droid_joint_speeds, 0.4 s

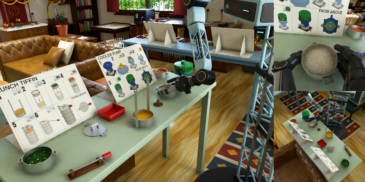R joints 70 100 8 118 -25 -92 63, 399 -344 41, 70 -54 -47, -60 -80 3, 105, tips 0 -64 177, 30 55 179, 0 64 179, -30 64 178. Torso joints 863. Base. Camera 503 989 627, 6 -91 -41, -100 -5 -4

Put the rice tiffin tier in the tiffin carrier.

[0.00, -0.03, 0.01, 0.04, 0.01, -0.01, -0.01, 0.42, 0.000, 0.014, -0.006, 0.000, -0.017, -0.003, 0.000, -0.021, -0.003, 0.000, -0.022, -0.002, 0.000, 0.000, 0.000, 0.000]
